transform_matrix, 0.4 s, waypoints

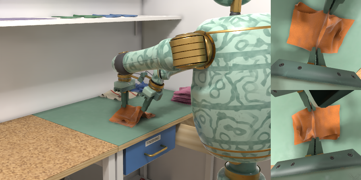R 494 53 863, 42 12 -90, 29 -96 1, 2. L 609 79 860, 0 0 -100, -25 97 0, 4. Base. Camera -603 995 1312, 75 -61 -24, -63 -78 0
right matrix: 0.857 0.294 0.424 0.494 0.268 -0.956 0.121 0.053 0.441 0.010 -0.898 0.863; gripper: 0.002
left matrix: -0.967 -0.254 -0.004 0.609 -0.254 0.967 -0.002 0.079 0.004 -0.001 -1.000 0.860; gripper: 0.004
base: 0.000 0.000 0.000

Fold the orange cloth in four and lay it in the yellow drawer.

right matrix: 0.857 0.293 0.424 0.495 0.267 -0.956 0.120 0.053 0.440 0.010 -0.898 0.866; gripper: 0.000
left matrix: -0.967 -0.256 -0.005 0.609 -0.256 0.967 -0.001 0.080 0.005 0.000 -1.000 0.862; gripper: 0.006
